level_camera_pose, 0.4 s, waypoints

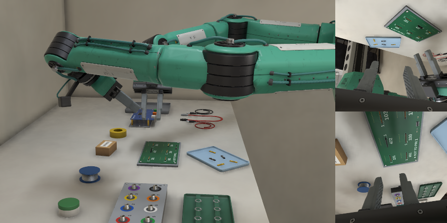R -43 313 1161, -3 86 -51, 100 0 -7, 30. L -90 244 1016, 65 65 40, -43 -12 89, 45. Camera 1231, 0 25 97, 100 -1 0
R489578540497586449600500493030 L477561504565565540457488589045

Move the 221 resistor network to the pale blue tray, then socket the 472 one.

done
